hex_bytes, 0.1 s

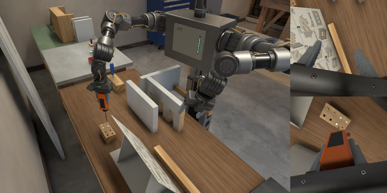R -233 685 906, 0 100 0, -97 0 23, 42. L 189 594 690, -26 93 28, 96 28 -4, 72. Base. Camera 937, -1 59 81, 100 1 0

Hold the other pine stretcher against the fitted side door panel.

80D7F2838800800800B5D80080080080080080058E800800800
